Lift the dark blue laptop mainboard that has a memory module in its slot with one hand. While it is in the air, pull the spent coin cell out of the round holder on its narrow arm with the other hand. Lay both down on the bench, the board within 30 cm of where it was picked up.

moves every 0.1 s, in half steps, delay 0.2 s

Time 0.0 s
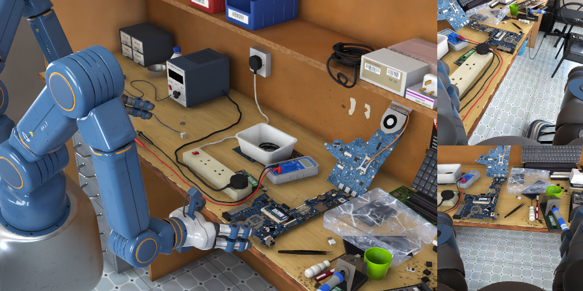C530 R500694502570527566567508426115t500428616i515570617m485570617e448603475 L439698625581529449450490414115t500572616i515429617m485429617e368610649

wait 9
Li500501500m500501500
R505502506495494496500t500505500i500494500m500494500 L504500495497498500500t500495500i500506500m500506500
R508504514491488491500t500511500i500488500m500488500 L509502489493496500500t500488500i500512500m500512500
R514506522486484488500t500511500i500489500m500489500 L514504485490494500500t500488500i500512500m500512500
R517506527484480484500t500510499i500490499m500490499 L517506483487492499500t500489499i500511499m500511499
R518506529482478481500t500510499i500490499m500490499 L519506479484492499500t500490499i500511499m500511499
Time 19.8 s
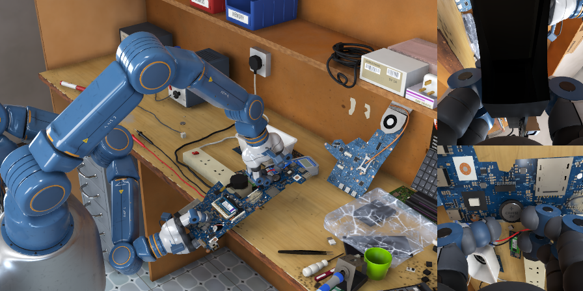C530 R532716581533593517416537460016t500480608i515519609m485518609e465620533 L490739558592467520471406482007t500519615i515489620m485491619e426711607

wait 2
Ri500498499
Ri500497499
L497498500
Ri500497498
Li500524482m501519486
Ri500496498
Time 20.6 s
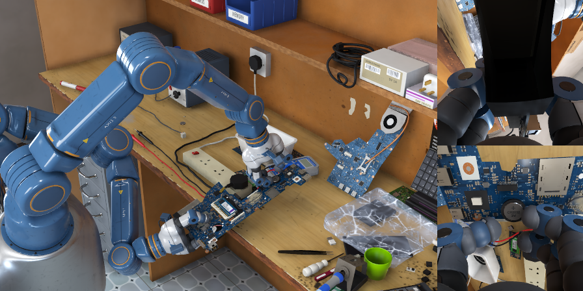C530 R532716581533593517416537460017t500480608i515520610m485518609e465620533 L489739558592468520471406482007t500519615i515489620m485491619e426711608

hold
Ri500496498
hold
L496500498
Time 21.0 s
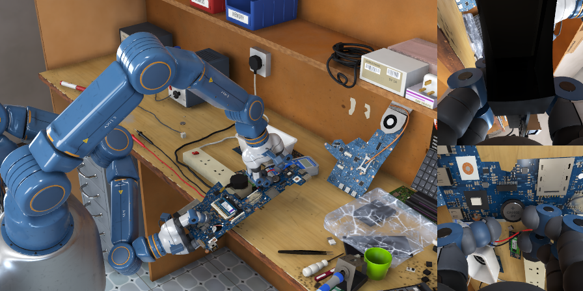C530 R532716581533593517416537460017t500480608i515519610m485518609e465620533 L489739558592468520471406482007t500519615i515489620m485491619e426711608

R501500502500500503500i500496497 L489502495
R501500502498500504500 L483506493
R504496502498498504500 L479508488
Ri500492495 L476508488
R504494502500500500500i500489494 L480508490
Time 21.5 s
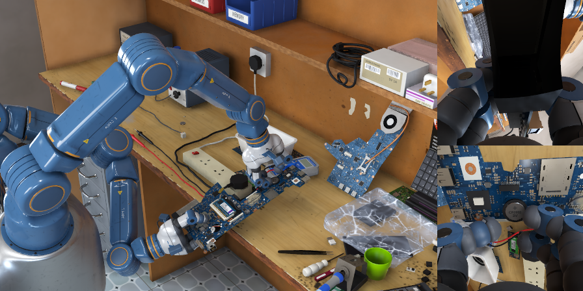C530 R532717581530594516415534460018t500480608i515523612m485518609e466621533 L488740557592467520471406482007t500519615i515489620m485491619e426712607

Ri500485492 L484506492
Ri501483490 L485506493
Ri501481489 L487506492
Ri501479487 L486506491m500518487
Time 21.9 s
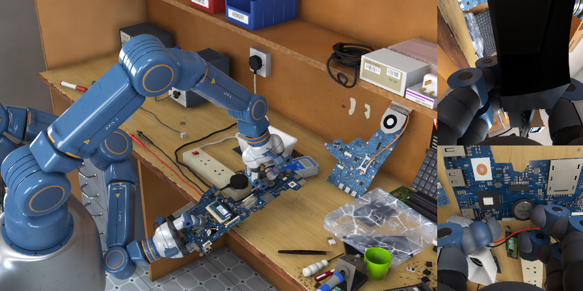C530 R531717581528595515414532460021t500480608i515529614m485518609e466621533 L486741556592467521471406482007t500519615i515489620m485491619e426713607

Ri501477486
Ri501476484 L484506492
Ri500475483
Ri500474481
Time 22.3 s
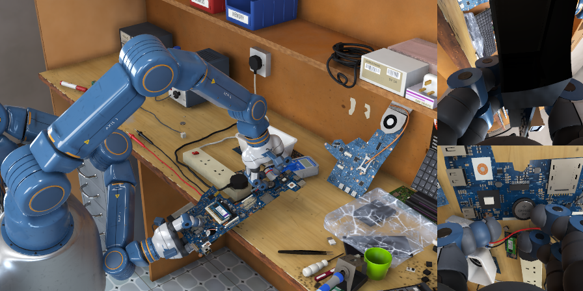C530 R531717580528595515414531460021t500480608i515529614m485518609e466621533 L485741556592467521471406482007t500519615i516489620m485491619e426713606

Ri500473480
Ri500473478
Ri500475478
hold
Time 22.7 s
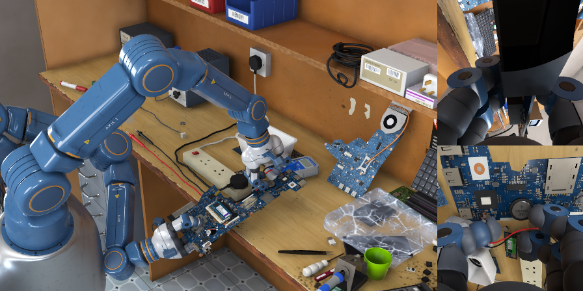C530 R531717580528595515414531460018t500480608i515523612m485518609e466621533 L485741556592467521471406482007t500519615i516489620m485490619e426713606

Ri500478479
Li499523484m500521485
Ri500479480
R512488506498498504500
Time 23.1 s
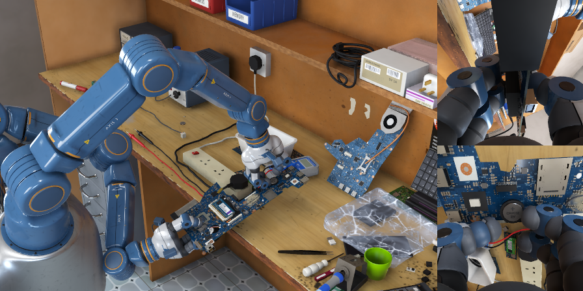C530 R531718580528595515414531460016t500480608i515519609m485518609e466621533 L485741556592467521471406482007t500519615i517489620m485490619e426713606

R513486508495498511500
R513486508492496513500i500482483
R500496500490498517500i500507507
R500496500492500516500i500514514
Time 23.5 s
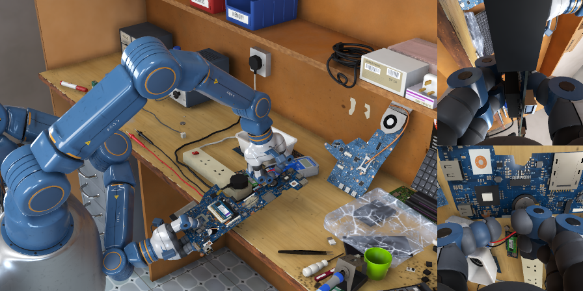C530 R533716581522597512412525459008t500480608i515503595m485518609e469625534 L484742555592468520471406482007t500519615i516489620m485490619e425714606

R500496500493500515500i500516514
R500496500495498514500
R500498500495500511500i500507504
R500498500497500507500
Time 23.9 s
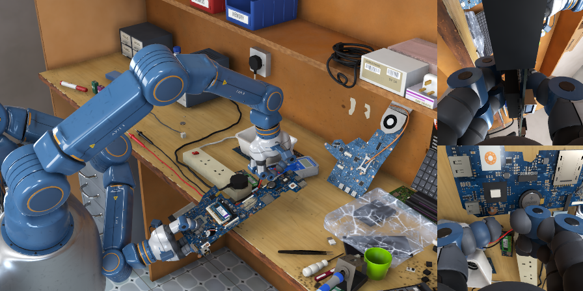C530 R533715581511599507410512457014t500480608i515513606m485518609e472629535 L484742555592468520471406482007t500519615i516489620m485490619e425714606

hold
Ri500501501 L500496500
hold
L500498500
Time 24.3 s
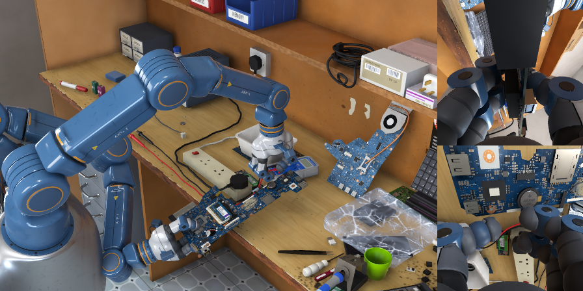C530 R533715581506600505410508457016t500480608i515518609m485518609e472631536 L484742555592467520471406482007t500519615i516489620m485490619e425714606

hold
hold
hold
R499498498
